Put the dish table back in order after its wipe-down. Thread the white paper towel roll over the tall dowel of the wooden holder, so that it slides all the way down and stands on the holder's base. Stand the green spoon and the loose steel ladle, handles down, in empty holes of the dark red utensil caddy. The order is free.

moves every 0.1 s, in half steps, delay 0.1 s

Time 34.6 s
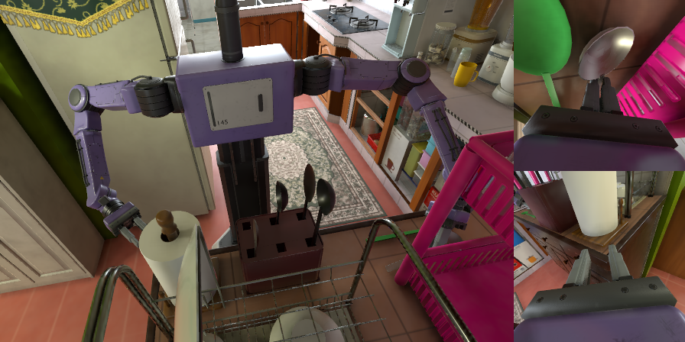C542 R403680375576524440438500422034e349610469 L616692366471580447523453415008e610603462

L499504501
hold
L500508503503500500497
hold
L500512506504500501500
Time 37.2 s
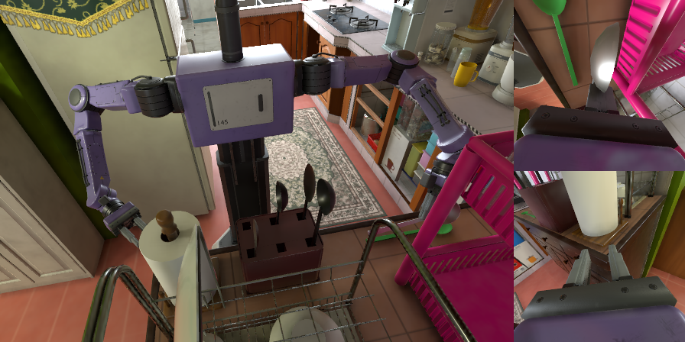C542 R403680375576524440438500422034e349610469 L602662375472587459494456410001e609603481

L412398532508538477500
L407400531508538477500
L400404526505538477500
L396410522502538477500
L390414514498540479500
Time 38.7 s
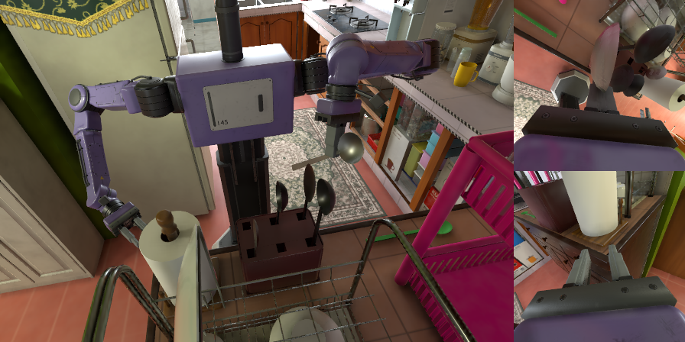C542 R403680375576524440438500422034e349610469 L531610383491593465414475455001e604579443

L374448513485538481500e428424410
L385460501481534482500e427438420
L399476487474530484500e433454431
L419494472470526488500
L436506466467522491500
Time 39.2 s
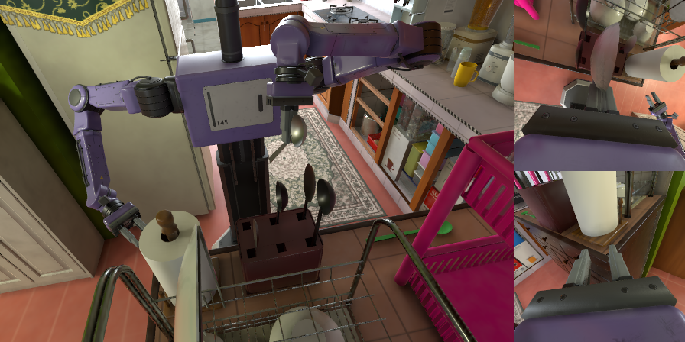C542 R403680375576524440438500422034e349610469 L508602384494590456404484479001e592567428

L445514462466520492500
L451518462464518491500
L451522462464518491500
L452524463464518491500e469520457
L451526464464518494500
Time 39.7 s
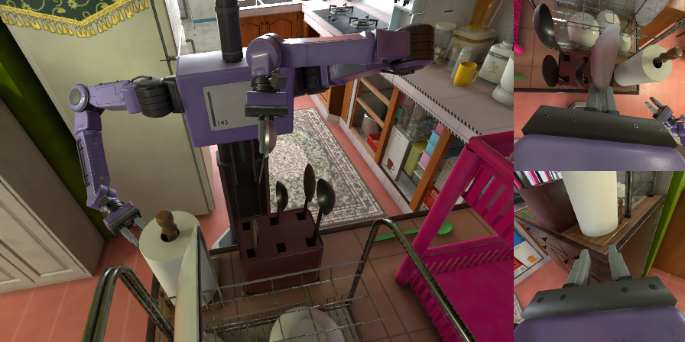C542 R403680375576524440438500422034e349610469 L496605376493577437401489497001e583566419

L455530466464518494500
L457532467466518492500
L460532470467518491500
L467526474473516494500
L474522481479512496500
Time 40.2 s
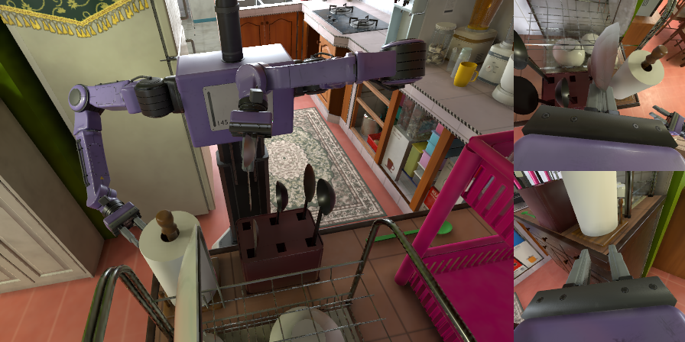C542 R403680375576524440438500422034e349610469 L486611369488560421401497513001e576570410

L487514488
L496508496493502499500
hold
hold
L500500500
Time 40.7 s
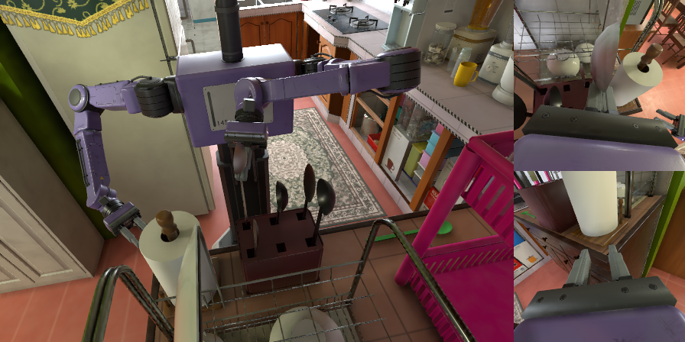C542 R403680375576524440438500422034e349610469 L482614367485552416402500518001e573573407

hold
L500504497e501510496
L500512497
L497520497
L499524499
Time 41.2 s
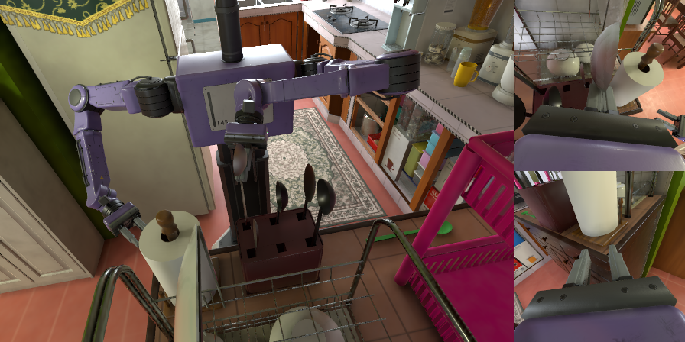C542 R403680375576524440438500422034e349610469 L482615366485552416402500518001e573574406

L499528499
L499528501
L500538503e494522489
L500552503e494530486
L500568500e491536483
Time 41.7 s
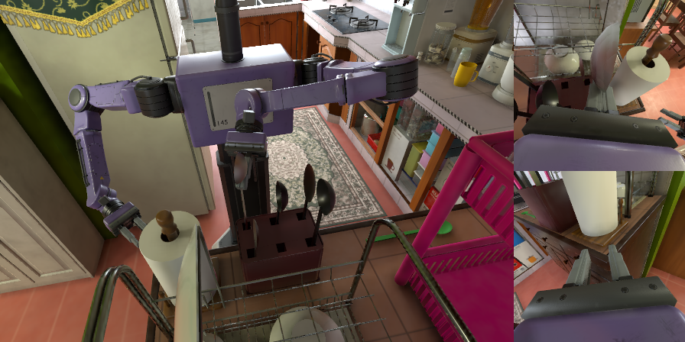C542 R403680375576524440438500422034e349610469 L482622366485552416402500518001e572577405

L500578500e490540482
L500584500499500499500e488542480
L500584503e485546481
L500578503e485544483
L500568503e490538488
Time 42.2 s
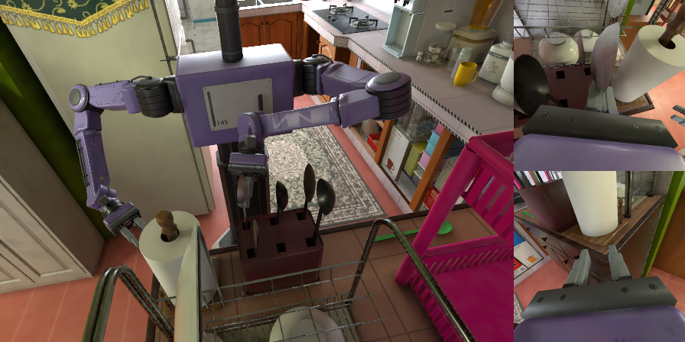C542 R403680375576524440438500422034e349610469 L482640366485551415402501518001e569587400

L501560501e491534492
L500552500e491526492
L500548500e493528493
L500544500
L501536501
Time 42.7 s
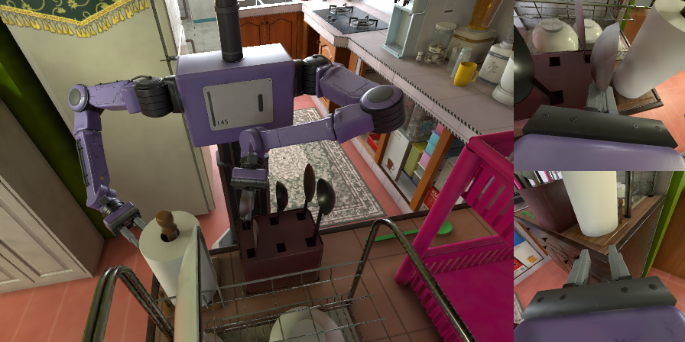C542 R403680375576524440438500422034e349610469 L482651366485551415402501518001e567592399

hold
hold
hold
hold
L501506501503500500529
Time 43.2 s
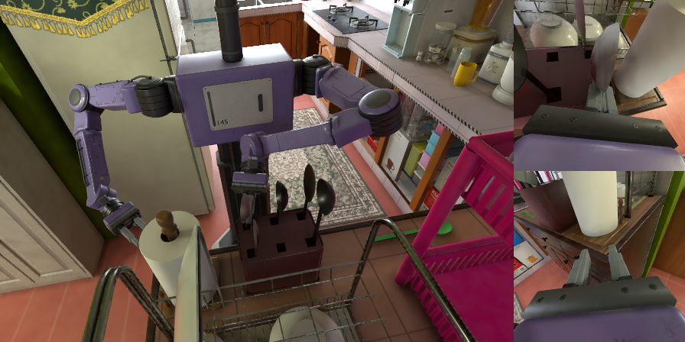C542 R403680375576524440438500422034e349610469 L482654366485550415402501518001e567595398

hold
hold
hold
L500508503506500500500
L503504514511496500500
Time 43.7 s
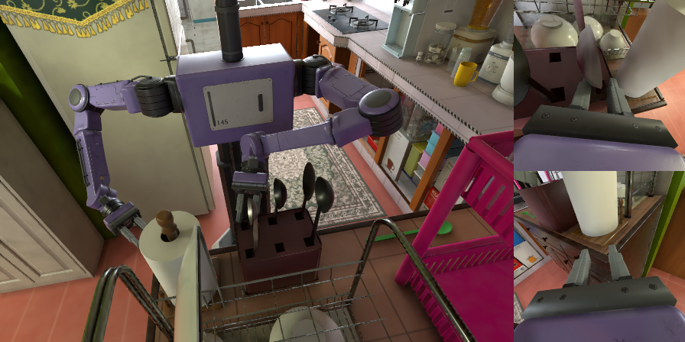C542 R403680375576524440438500422034e349610469 L482653367486550415402502518030e567595398

L508500530520492500500
L511494549530486498500
L513486562538482498500e497482500
L513468562541480500500e502472504
L511452558544480503500e509462508
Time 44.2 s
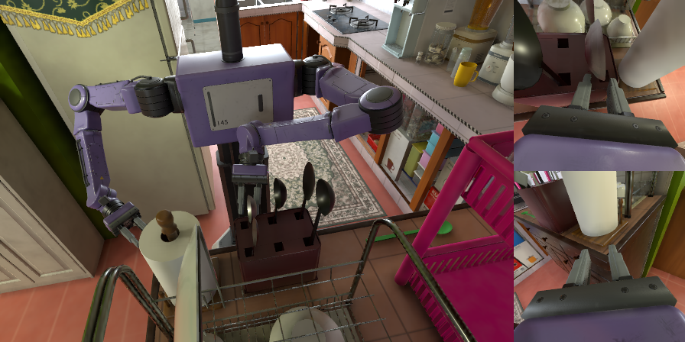C542 R403680375576524440438500422034e349610469 L484651376494567426400499508030e566592399

L514436555545480505500e516448515
L518424556544480506536e525442521
L530416556544480506500
L544412553543478507500
L560412538537472510500
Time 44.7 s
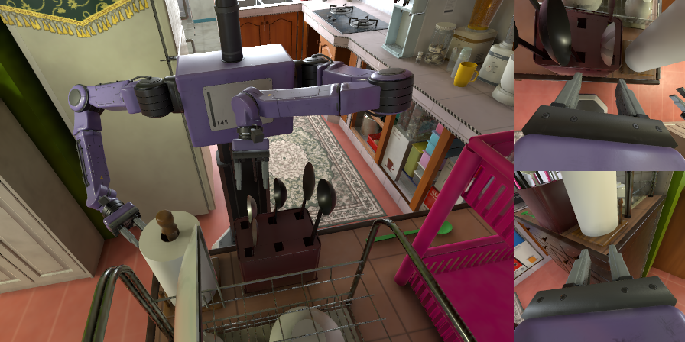C542 R403680375576524440438500422034e349610469 L488638386499585448400495494066e570583402

L576414525527466512500e575454569
L584418511519460512500e574464573
L591422503512456511500e571470579
L598426496509454511500e570476586
L604428492507452510500e570486589
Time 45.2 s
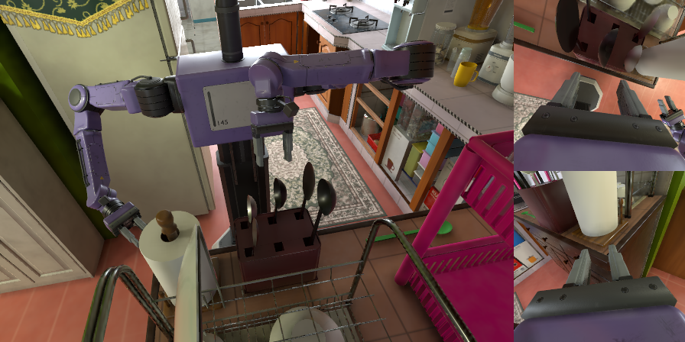C542 R403680375576524440438500422034e349610469 L504621390503593463407489466066e585573416

L614434487507452510500
L621444486507452510500
L627460486506452511500
L631478487506452511500
L634502490506454511500
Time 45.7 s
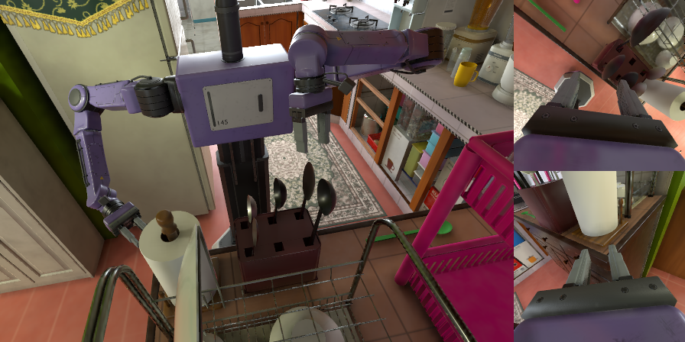C542 R403680375576524440438500422034e349610469 L532609387507595469427484433066e602575440

L633524491506456511500
L630546494506458514500
L624562494505460515500
L622572494505462515500
L619578494505464515500
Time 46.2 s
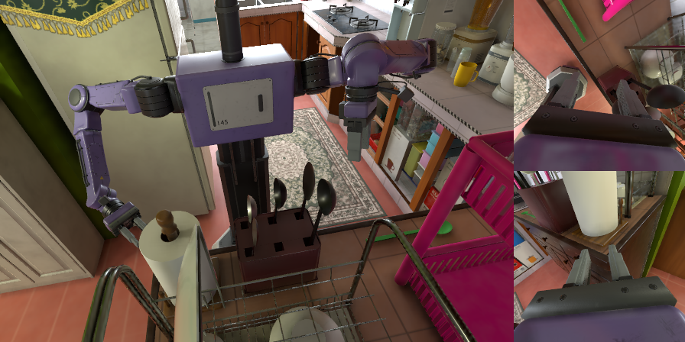C542 R403680375576524440438500422034e349610469 L556616385505597475450480415066e609586455

L614582496505466513500
L610588497505470513500
L609592499505470513500
L607592497505472513500
L607592497503470511500
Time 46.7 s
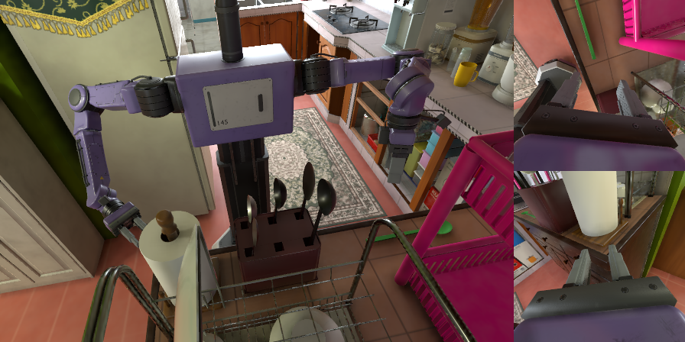C542 R403680375576524440438500422034e349610469 L580634385500598479474480406066e610597471

L606592496503470511500
L605594497503466514500
L605594497503466514500
L603594499505464515500
L605592500505466515500
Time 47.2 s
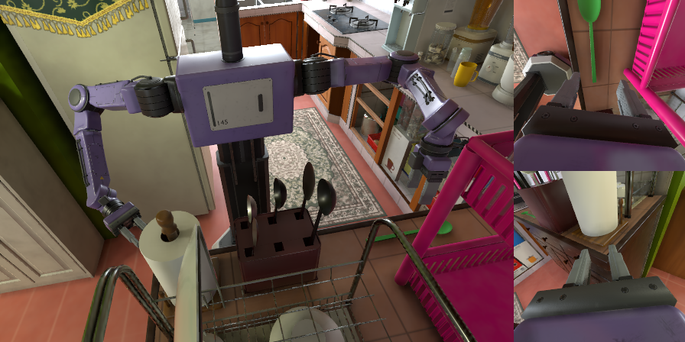C542 R403680375576524440438500422034e349610469 L602655384494598482499481402066e609602478

L605592500507474513500
L605590503510482510500
L598586508514490508500
L589576513519494507500
L568560515519498507500
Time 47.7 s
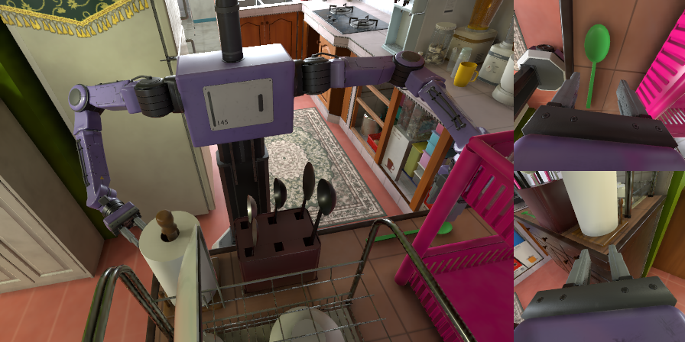C542 R403680375576524440438500422034e349610469 L626676386487599490516492402066e610601469

L547542512516498504500
L524524509510498504500
hold
hold
hold
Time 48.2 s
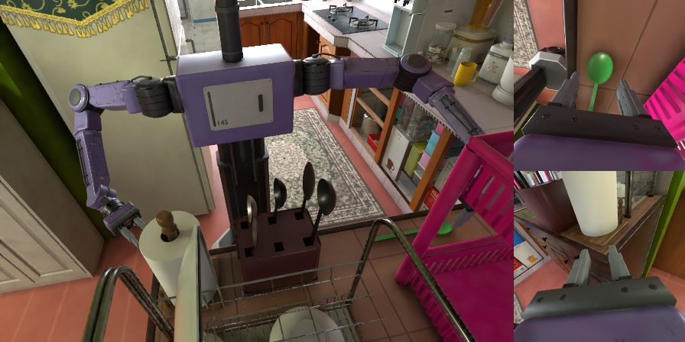C542 R403680375576524440438500422034e349610469 L632681388484599497517500401066e611600463

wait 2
L497520497
L494538497e497508486
L491548497e497510483
L493544496e497512486
L494538497
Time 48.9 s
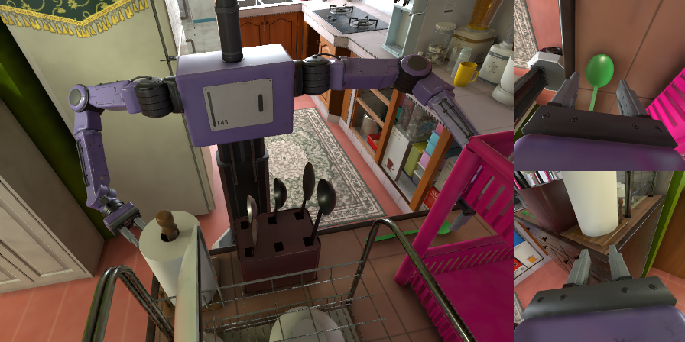C542 R403680375576524440438500422034e349610469 L631687387484599497517500401066e610601460

L494534500
L494530500
L494528500
L497518500
hold
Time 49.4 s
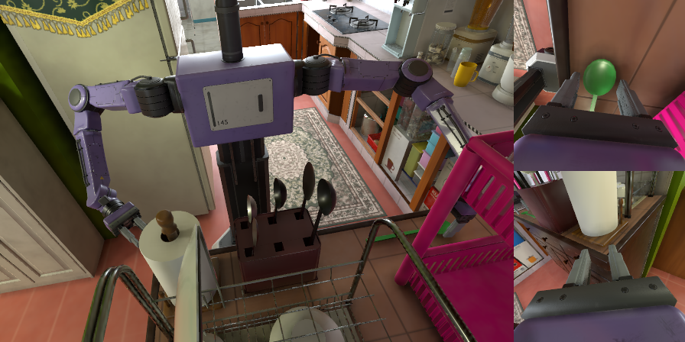C542 R403680375576524440438500422034e349610469 L630694387484599497517500401066e610602458

L500502500
hold
L500500500501500499497
L500500500501500499496
hold
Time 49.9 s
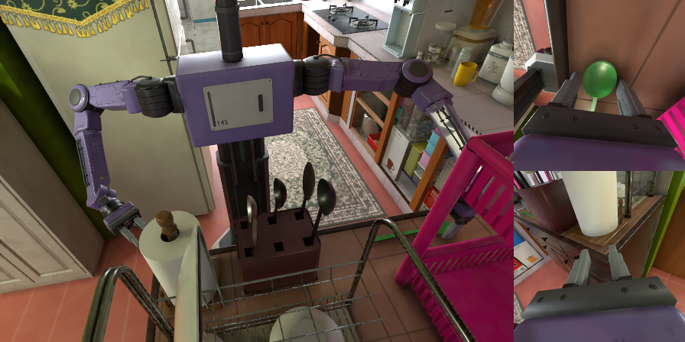C542 R403680375576524440438500422034e349610469 L630695387484599497517500401062e610602458

L500500500500500500497
hold
L500500500500500500497
hold
L500500500500500500497
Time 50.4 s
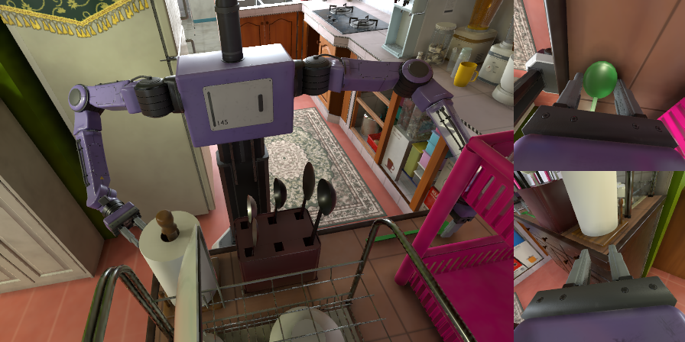C542 R403680375576524440438500422034e349610469 L630695387485599497517500401056e610602457

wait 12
L497482500
L494464500
L493448499
L493444502
L492444500
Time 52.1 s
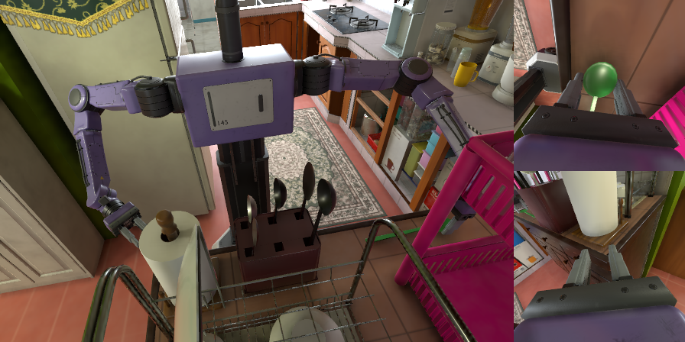C542 R403680375576524440438500422034e349610469 L629690387485599497517500401055e610602460

L490444499
L486440498
L482434496
L473428496
L466424495
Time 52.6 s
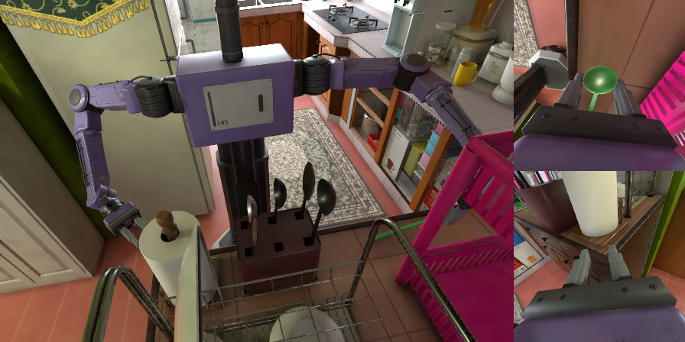C542 R403680375576524440438500422034e349610469 L627677386485599497517500401055e611600465

L462422494
L459422494
L452422493
L443424490
L436426489
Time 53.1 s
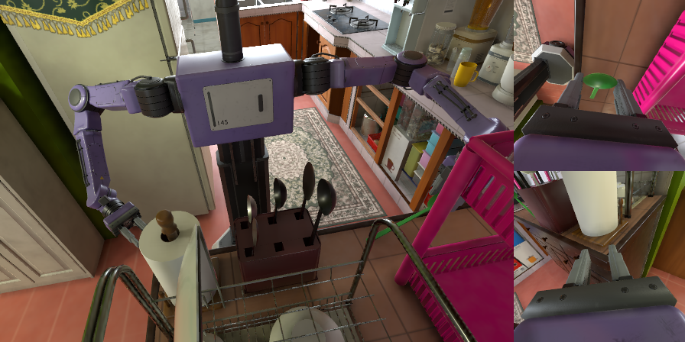C542 R403680375576524440438500422034e349610469 L619661385485599497517500401055e611599469

L430430489
L426434488
L423440488
L419446486
L419446486
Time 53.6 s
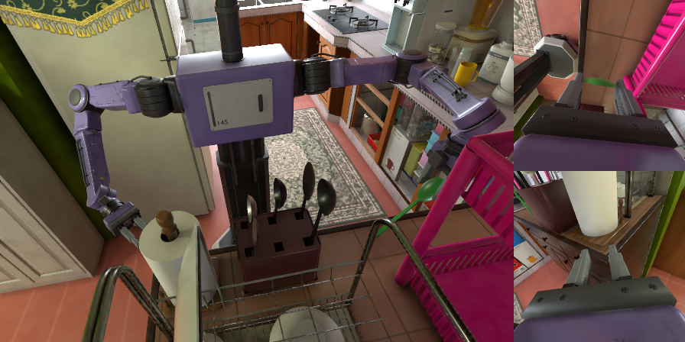C542 R403680375576524440438500422034e349610469 L604646383485599497517500402055e611598468

L426438488
L439428492
L460416495
L477412498
L490420499
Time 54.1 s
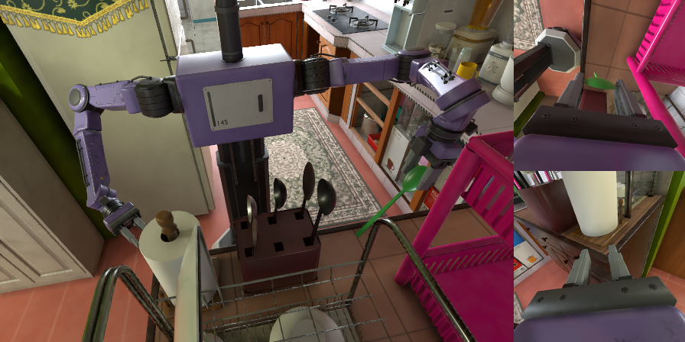C542 R403680375576524440438500422034e349610469 L589632380485599497517500401055e610594463

L496438499
L499462499
hold
hold
hold
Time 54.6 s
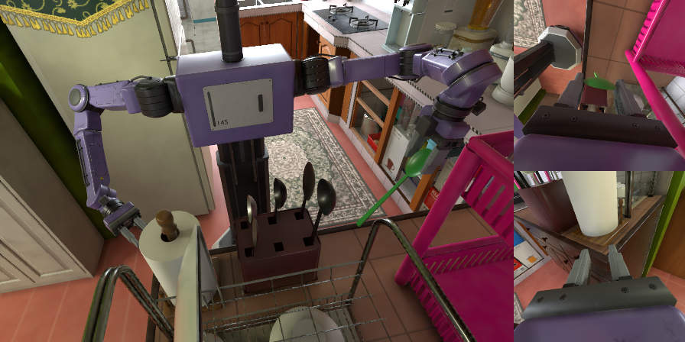C542 R403680375576524440438500422034e349610469 L588620380485599497517500401055e610590461

hold
L484472502496506496500
L468444502491514492500e498490490
L449412504487520485500
L439398506485524483500
L435386507483526481500
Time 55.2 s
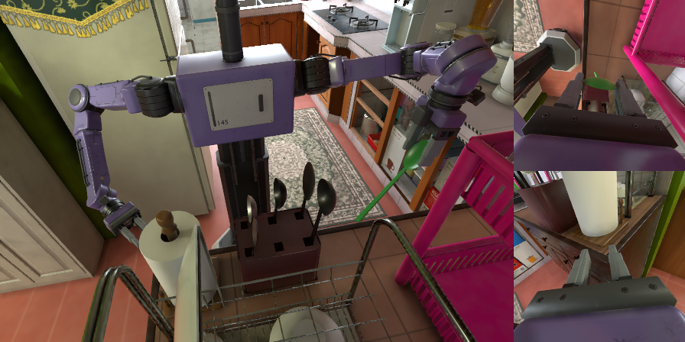C542 R403680375576524440438500422034e349610469 L583610380490599493509494401055e609587458

L434384509483528481500
L434384512483528481500
L432386513483528481500
L431386514483528481500
L431386514483528481500
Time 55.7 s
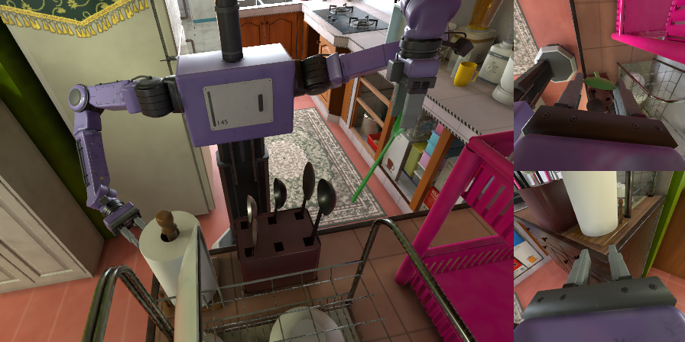C542 R403680375576524440438500422034e349610469 L570588382501598483489483402055e606577454

L427388516484524482500e460426478
L424390516485518483500e453422480
L417396512487508485500
L411404506491498489500
L405420501496484493500
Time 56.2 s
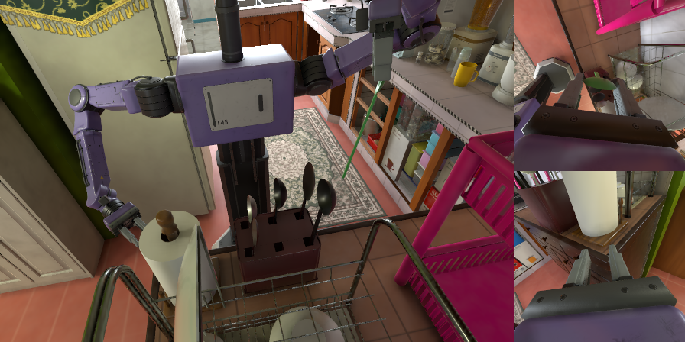C542 R403680375576524440438500422034e349610469 L554564385510595471471475408055e597560449

L404434494501472499500
L406450488503462503500
L410460484506456506500e398430486
L413472478506456506500
L414486471509460505500
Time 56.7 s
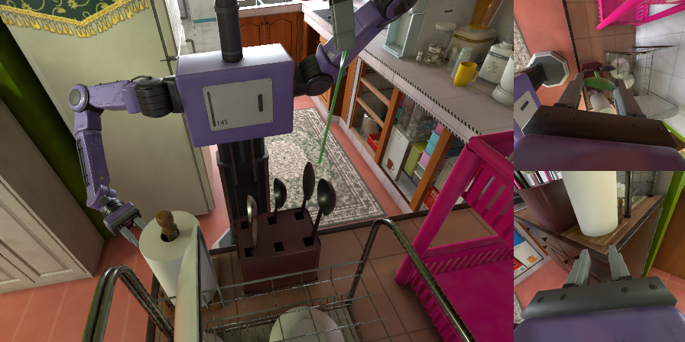C542 R403680375576524440438500422034e349610469 L534550384518595474490476404055e577540447

L420514454507470501500
L425544437508482497500
L432568424511492494500
L437580418513498493500e440524412
L441586417512502490500e440534410
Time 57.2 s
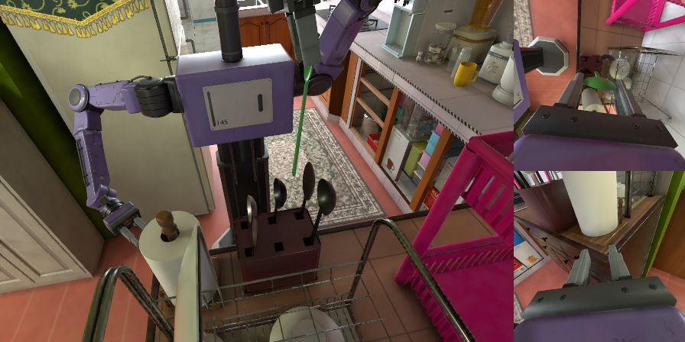C542 R403680375576524440438500422034e349610469 L516554374522596485510482402055e557535437

L443588421511502491500
L449590429511502491500
L458588440511502491500
L472588454511502491500
L484588465510502493500e482542452
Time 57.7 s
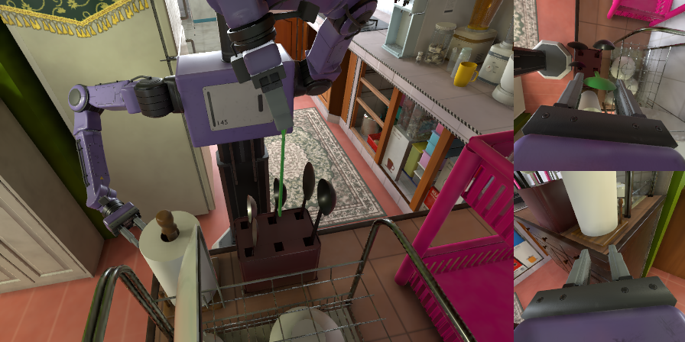C542 R403680375576524440438500422034e349610469 L505572357529596494509491401055e544542420

L492588473510502493500e495542456
L495586479510502493500e496540460
L495574485508502494500e495534468
L495560487506502494500
L496536493
